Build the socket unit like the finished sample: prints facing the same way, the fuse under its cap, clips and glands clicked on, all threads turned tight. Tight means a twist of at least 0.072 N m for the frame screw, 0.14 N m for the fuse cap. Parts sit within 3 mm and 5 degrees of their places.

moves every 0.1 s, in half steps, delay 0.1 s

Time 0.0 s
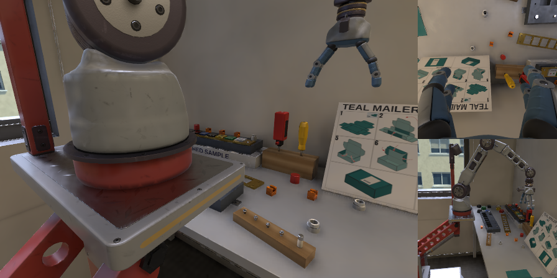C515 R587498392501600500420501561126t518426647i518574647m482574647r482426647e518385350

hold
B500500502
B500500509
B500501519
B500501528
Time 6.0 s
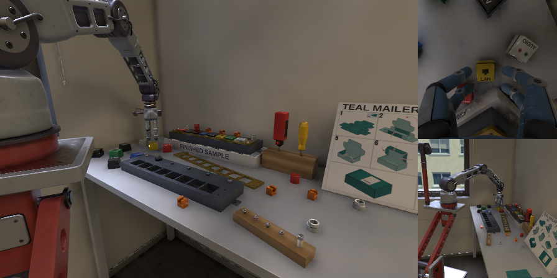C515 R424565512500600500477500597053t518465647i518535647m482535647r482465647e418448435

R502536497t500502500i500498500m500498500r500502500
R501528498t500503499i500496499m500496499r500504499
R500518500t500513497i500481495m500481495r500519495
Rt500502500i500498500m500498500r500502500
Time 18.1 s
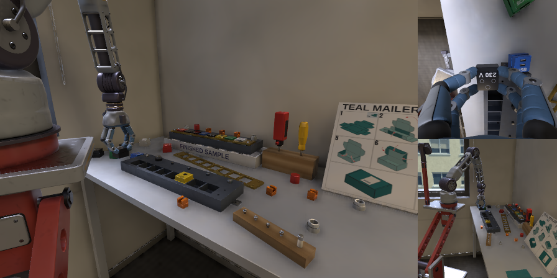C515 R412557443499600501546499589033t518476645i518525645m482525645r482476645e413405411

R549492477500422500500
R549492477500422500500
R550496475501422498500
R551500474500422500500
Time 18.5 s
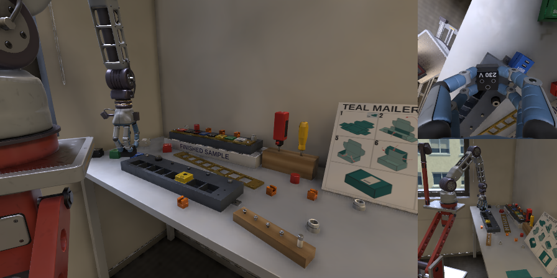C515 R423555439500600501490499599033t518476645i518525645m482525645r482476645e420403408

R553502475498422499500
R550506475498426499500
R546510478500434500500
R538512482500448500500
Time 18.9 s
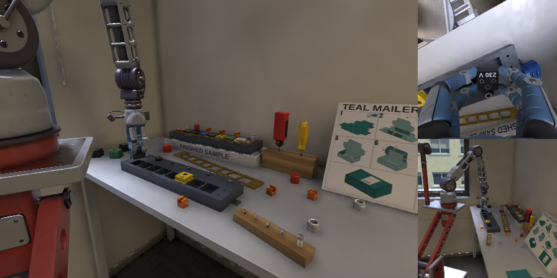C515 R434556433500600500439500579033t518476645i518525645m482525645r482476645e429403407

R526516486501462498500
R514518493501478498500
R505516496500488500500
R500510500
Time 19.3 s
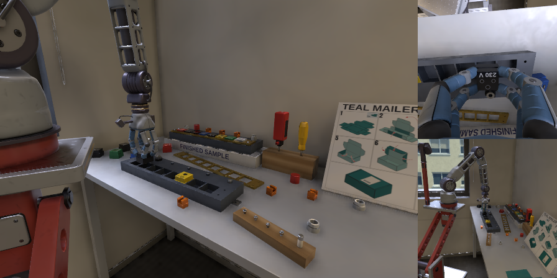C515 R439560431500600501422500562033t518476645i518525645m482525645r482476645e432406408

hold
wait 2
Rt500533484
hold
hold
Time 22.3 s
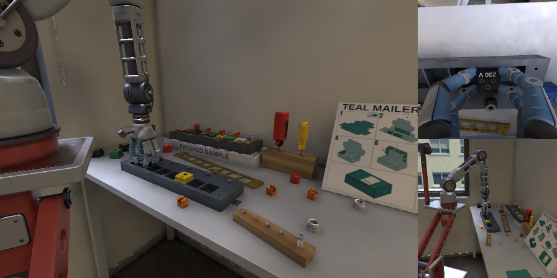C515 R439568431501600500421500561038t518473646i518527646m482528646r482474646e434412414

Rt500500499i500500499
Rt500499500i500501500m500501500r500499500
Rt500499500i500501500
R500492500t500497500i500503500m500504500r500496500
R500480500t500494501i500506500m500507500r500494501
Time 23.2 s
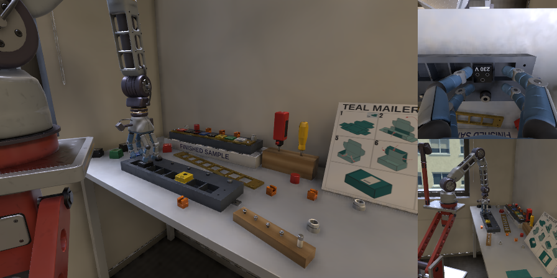C515 R434560435500600501417500556052t518466646i518535647m482535646r482466646e429407410

R427478574500478500500m500500501r500499500
R419486578500474500500
R417492582499472502500
R417494582499472502500
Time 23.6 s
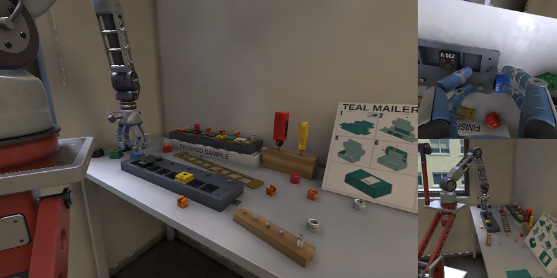C515 R417557451500600500408500540053t518466646i518535647m482535647r482465646e415408413

R417500582500474500500
R417504582502474501500
R421510580502474501500
R424514575502476501500
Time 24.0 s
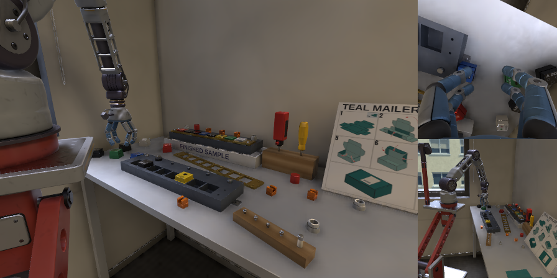C515 R400557468500600500402500522053t518466646i518535647m482535647r482465646e404415418

R435518562502482501500
R452522547502486501500
R470524531500490500500
R486524514
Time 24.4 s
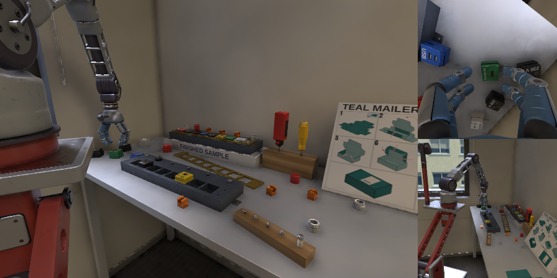C515 R389562479500600500401500510053t518466646i518535647m482535647r482465646e397423423

R498516503
R502508501502500501500
hold
hold
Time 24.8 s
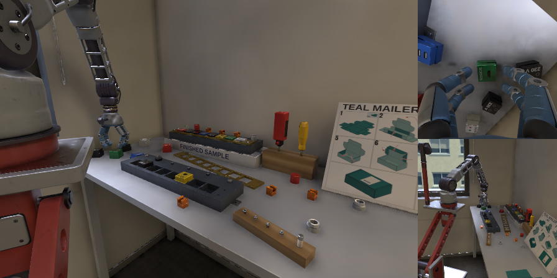C515 R388564480500600501400500510053t518466646i518535647m482535647r482465646e397425424

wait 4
R501510498
R501522498
R501528498
R500526500t500501501i500498500m500498500r500501501
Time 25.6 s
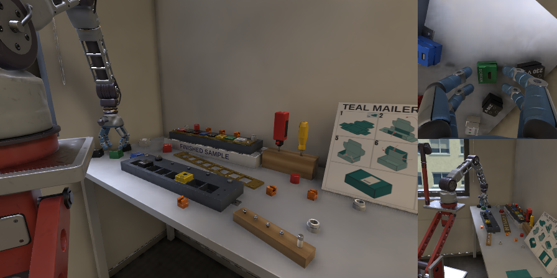C515 R388567479500600501400500510053t518466646i518535647m482535647r482465646e397428426

R500520500t500501500r500501500
R500514500t500510498i500486497m500486497r500514497
Rt500502500i500498500m500498500r500501500
R500502500499498502500t500503500i500498500m500498500r500502500
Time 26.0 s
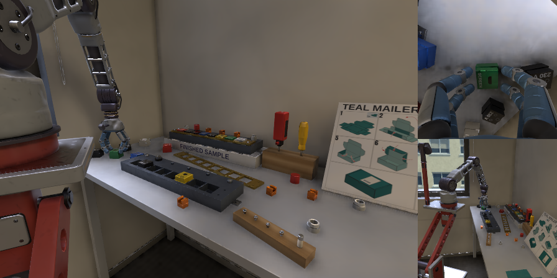C515 R388571479500600501400500510040t518471646i518527646m482527646r482472645e396430427

Rt500503501i500498501r500498501
R500500500500500500500i500496500
Rt500504500i500495500
Rt500511497i500484495m500484496r500516496
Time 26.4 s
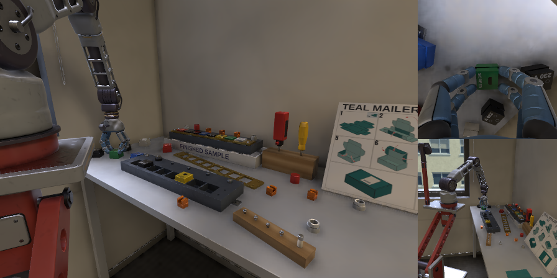C515 R388571479499600500400499509038t518473647i518527647m482529646r482470646e397430427

Rt500529487i500460480m500460481r500541482
R501498498t500542475i500445461m500446463r500554464
R503482499500504500500t500540476i500447463m500449465r500552466
R507464497500508500500t500537479i500449466m500451469r500548470
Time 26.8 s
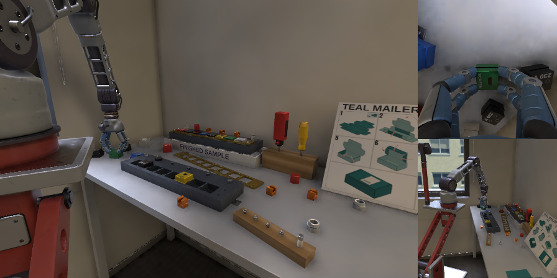C515 R389570479500600500400500510032t519476645i518525645m482524645r482476645e397429426

R522446481500518500500t500535481i500450469m500452471r500546473
R542436463500530500500t500534482i500451470m500453472r500545474
R563438445500540500500t500534483i500451471
R579448432498546499500
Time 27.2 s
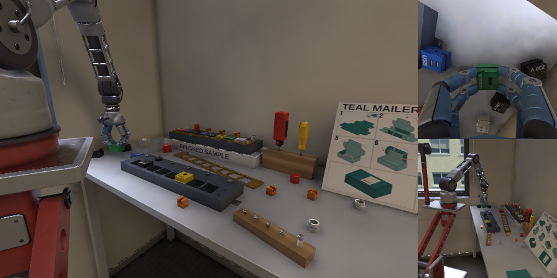C515 R395558474499600501404499526033t519476645i518525646m482525645r482476645e402416419

R587460423498552499500m500454473r500544475
R590468418500554500500t500533483i500452471
R592476419500556500500i500452472m500454474r500544476
R595480419498558499500
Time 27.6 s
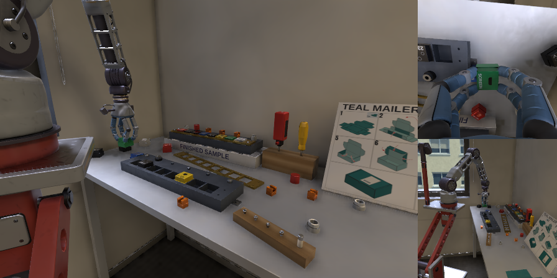C515 R414550457499600501420499561033t519476645i518525646m482525645r482476645e415404410

R595484419498558499500
R593488418498558499500
R593492418498560499500
R593494418500560500500
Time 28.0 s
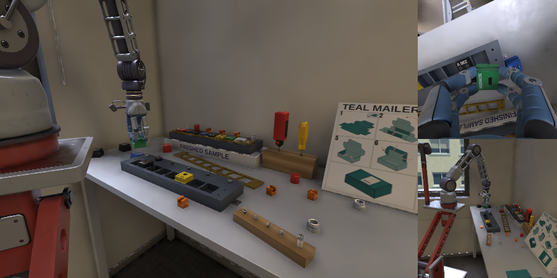C515 R434547440500600501454499589033t519476645i518525646m482525645r482476645e428398401

R593498418500560500500
R593500418498558499500
R593504418498558499500
R593506418498558499500
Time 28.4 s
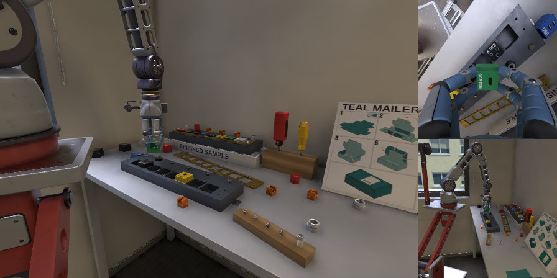C515 R455547422500600501496499600033t519476645i518525646m482525645r482476645e443395392

R595512419498556499500
R593516418498552499500
R591522421500548500500
R585528427500546500500
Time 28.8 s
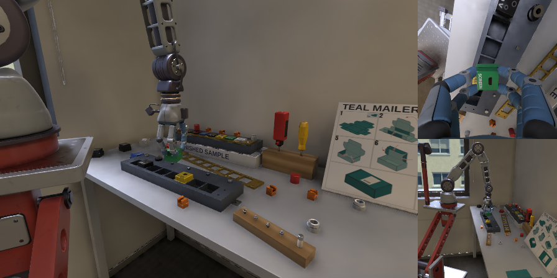C515 R475550405500600501537499593033t519476645i518525646m482525645r482476645e459397383

R569536440499538497500
R549540455499528497500
R527536477498516499500
R511526491498508499500
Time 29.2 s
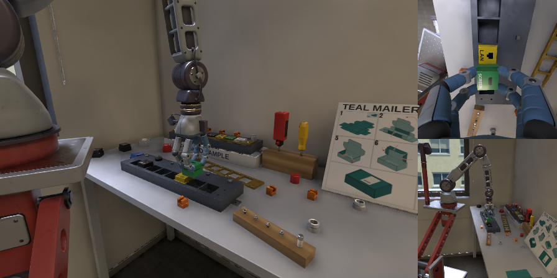C515 R488558393500600501559499581033t519476645i518525646m482525645r482476645e472404380

R501514498
R500504500
hold
hold
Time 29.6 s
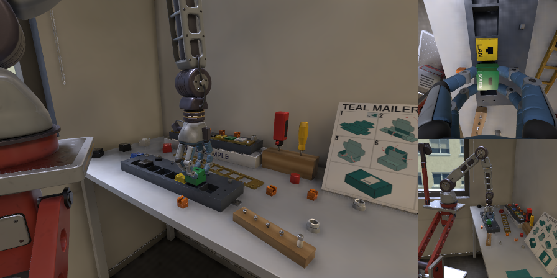C515 R489560393501600500561499579033t519476645i518525646m482525645r482476645e473405380

hold
hold
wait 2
R500502500502498501500
R502506501501496503500
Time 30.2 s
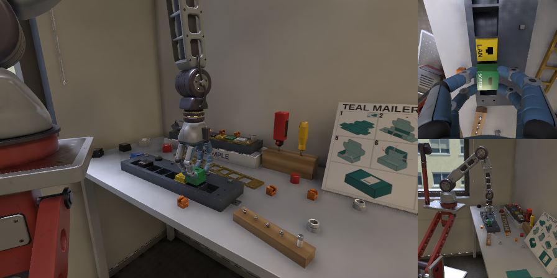C515 R489560393501600501560499580033t519476645i518525646m482525645r482476645e473406380

R502510501
R500510500
R500510500
R500510500
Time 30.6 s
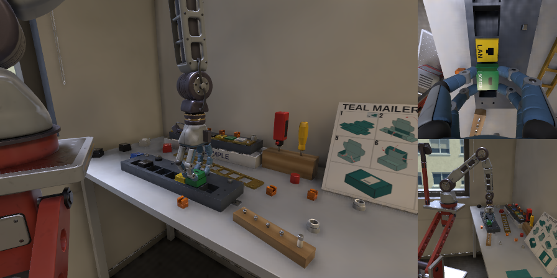C515 R489563393500600501559500581033t519476645i518525646m482525645r482476645e475408381

R500510500
R500510500
R500510500
R500510500
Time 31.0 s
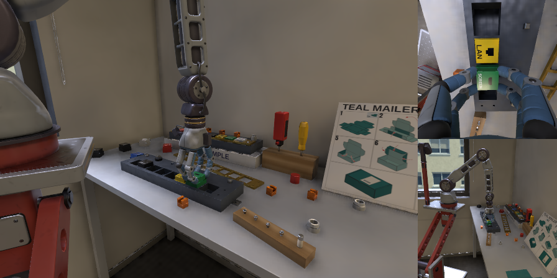C515 R489565393500600500559500581033t519476645i518525646m482525645r482476645e476409382

R500510500
R500510500
R500510500
R500508500
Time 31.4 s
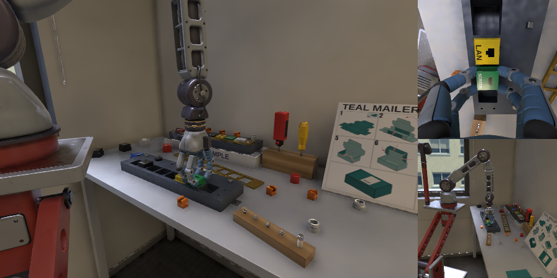C515 R489567393500600501559500581033t519476645i518525646m482525645r482476645e477411383

R500504500
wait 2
Rt500517494i500473490m500474491r500524491
Rt500499500i500499500m500499500r500501500
Ri500500501m500500501r500500501
Ri500501500m500501500r500501500
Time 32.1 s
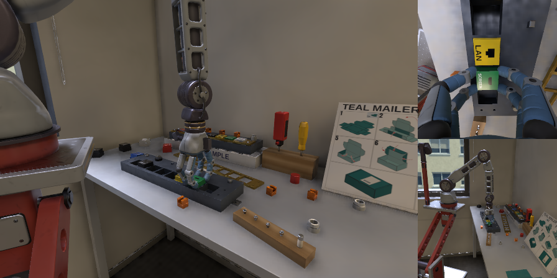C515 R489568393500600501559500581036t519474646i518526646m482526646r482474646e477412383

Rt500501500r500501500
Rt500500499i500500499m500500499r500500499
Rt500499499i500501499m500501499r500499499
hold
R500494500t500497500i500503500m500503500r500497500
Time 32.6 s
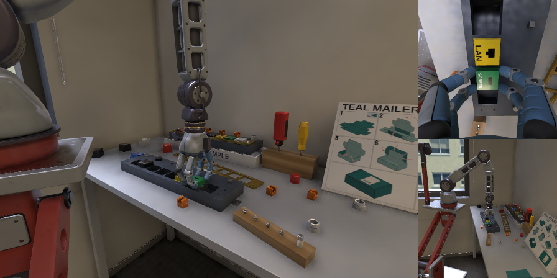C515 R489568393500600501559500581040t519473645i518528646m482528645r482472645e477412383

R500480500499500497500t500494501i500506501m500506501r500494501
R495470511499502497500t500494501m500506501r500494501
R487468530500506500500t500496501
R477472557500512500500t500498501
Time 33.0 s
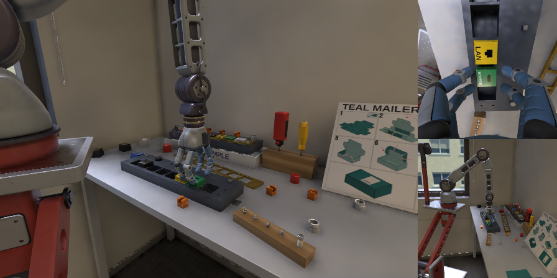C515 R488562396501600501561499579051t519466646i518534646m482534646r482467646e473407383

R466476583500516500500i500501500
R459480602500520500500i500501500r500499500
R455486607499522502500
R454490609502524501500
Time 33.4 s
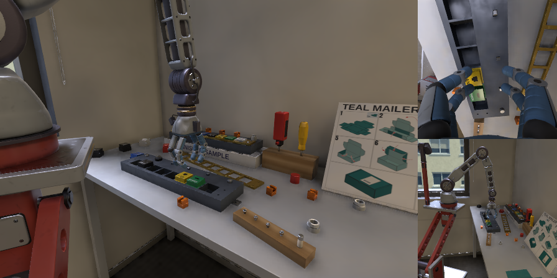C515 R479558416501600500571500570053t519465647i518534646m482534646r482466646e461406393

R453492611502526501500
R453494611502526501500
R455496612500526500500
R456498610500526500500
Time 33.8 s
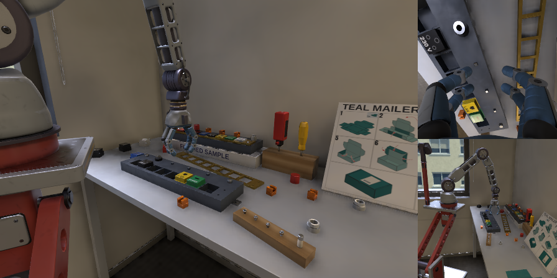C515 R469556439501600500583499555053t519465647i518534646m482534646r482466646e450409404

R455500612502526501500
R455502612502526501500
R453502611502526501500
R454504609502526501500
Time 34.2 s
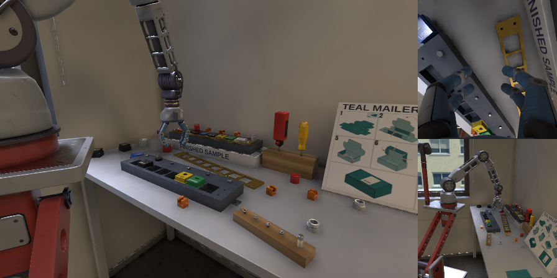C515 R459557463500600500593500538053t519465647i518534646m482534646r482466646e441416414

R456506610500526500500
R457512608500522500500
R457514601502520501500
R464516587503516499500
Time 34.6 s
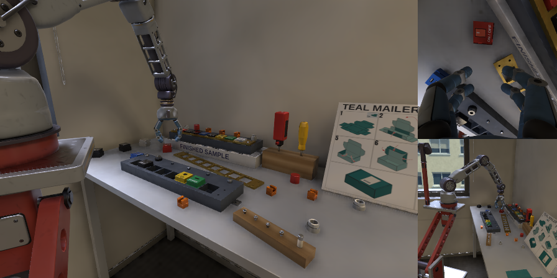C515 R449559486500600500598500521053t519465647i518534646m482534646r482466646e434427424

R473520566503512499500
R483522544502508501500
R493520522500506500500
R498516506
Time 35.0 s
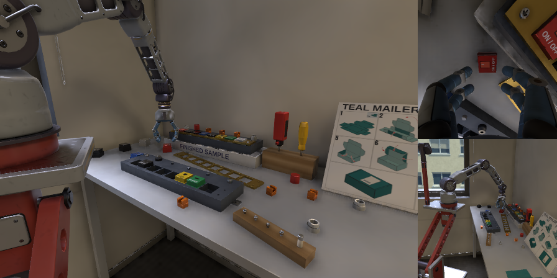C515 R445563496500600500599500514053t519465647i518534646m482534646r482466646e431436429

hold
hold
hold
hold
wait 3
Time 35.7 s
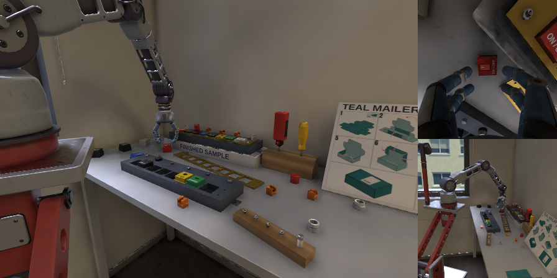C515 R445564496500600500599500514053t519465647i518534646m482534646r482466646e431437429

R500512500
R501522498502500501500
R503528499
R503526499t500502500i500498500m500499500r500501500
R500522500t500503500i500496500m500496500r500504500
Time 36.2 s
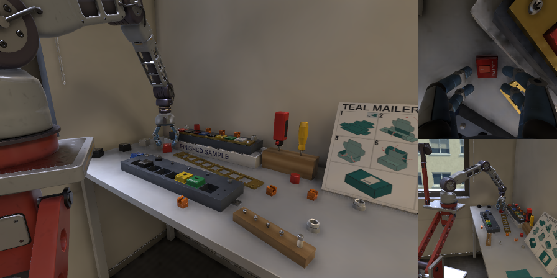C515 R446568496500600501599500514053t519466647i518534646m482534646r482466646e432440430

R500512500t500513497i500481496m500482496r500518496
Rt500502500i500498500m500498500r500502500
Rt500502501i500499501m500500501r500500501
R500500500t500498501i500503501m500500502r500499502
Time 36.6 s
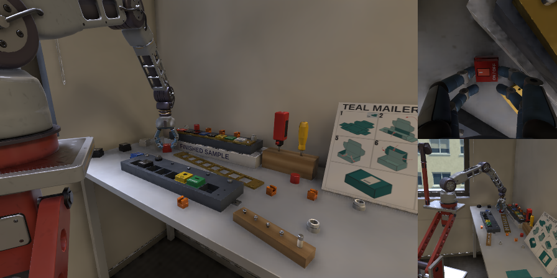C515 R446571496500600501599500514039t519471646i518527646m482526645r482474645e432441430

Rm500494501r500506501
Rm500490500r500510500
Rt500502500i500498500m500491500r500510500
Rt500522493i500470490m500474489r500526489
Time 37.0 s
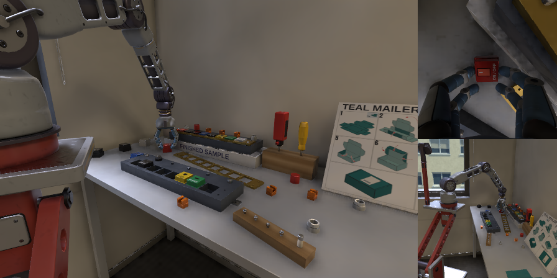C515 R446571496500600501599500514042t519470647i518528646m482520647r482479646e432441430

Rt500501500i500499500m500499500r500500501
Rt500499500m500503502r500497502
Rt500513496i500481494m500491497r500509497
Rt500532486i500456478m500463477r500537476
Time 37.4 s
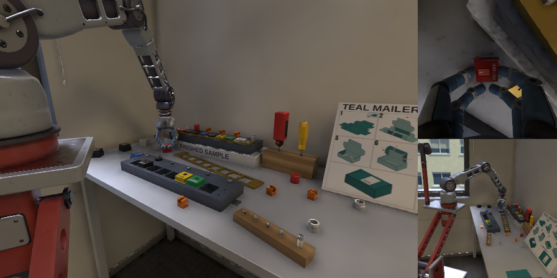C515 R446571496500600501599500514038t519473646i518526646m482513645r482486646e432441430

Rt500545473i500442456m500451455r500549455
Rt500545472i500443455m500457459r500543459
R500498500500498500500t499545472i500442455m500457459r500543460
R500488500500492500500t499544473
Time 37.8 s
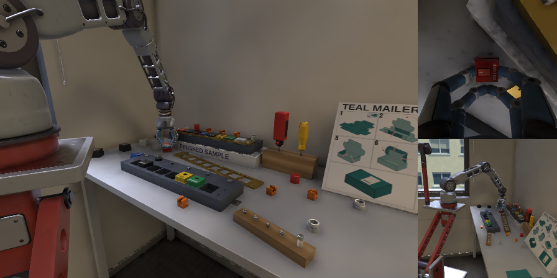C515 R446571496500600501599500514032t519476645i518524646m482504641r482495641e432441430

R498476499500486500500i500442454
R498468496500474500500
R497468491500460500500
R494470484500452500500
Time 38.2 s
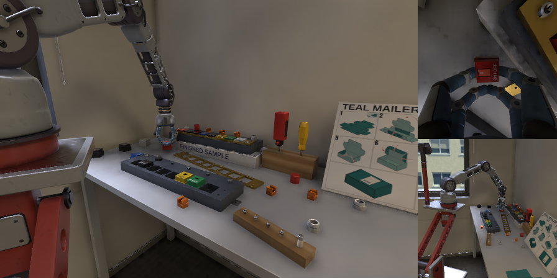C515 R445566496500600501596500529032t518476645i518524646m482504641r482495641e431436429

R493474478500448500500
R491476475500442500500
R487476470500436500500
R484478466500428500500
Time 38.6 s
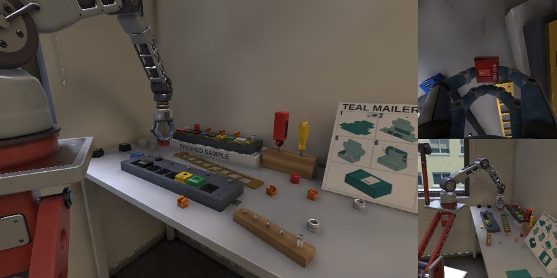C515 R443560491500600501576499565032t518476645i518524646m482504641r482495641e430429425

R487482462498424499500
R487486462498422499500
R485486461499422502500
R485488461499422502500
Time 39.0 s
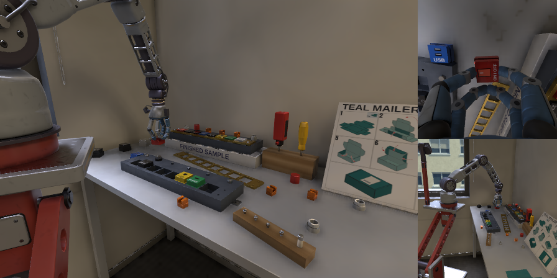C515 R440556483500600500530500595032t518476645i518524646m482504641r482495641e428421421

R487490462500422500500
R487492462500422500500
R485494461500422500500
R485494461500422500500
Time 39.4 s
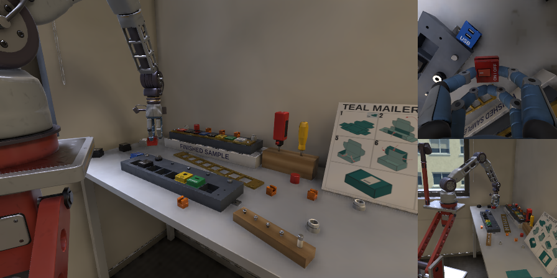C515 R437554474500600500473500596032t518476645i518524646m482504641r482495641e427416418

R485496461500422500500
R487496462500424500500
R485498461500422500500
R485498461500422500500
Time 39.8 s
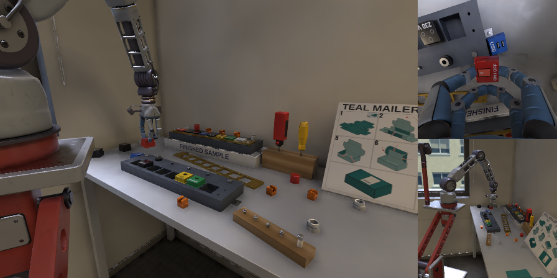C515 R434554466500600501425500566032t518476645i518524646m482504641r482495641e425411415

R485498461498422499500
R485500461498422499500
R485500461499422502500
R484502458499422502500
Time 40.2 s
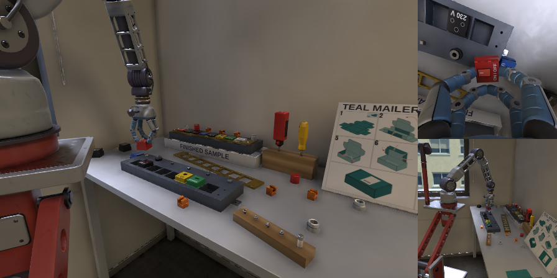C515 R431553458501600500401500514032t518476645i518524646m482504641r482495641e423408412

R484504458500422500500
R483506457500422500500
R484508456500424500500
R484512458500432500500t501543474i499442454
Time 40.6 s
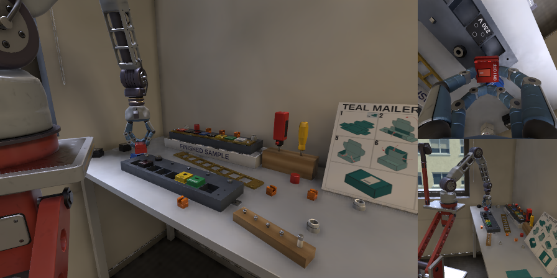C515 R428555449500600500410500457032t518476645i518524646m482504641r482495641e422406410

R487514465500440500500i499442454
R491516475500454500500i499442454
R494516484500466500500t499543474i499442454
R497518491500478500500i499442454
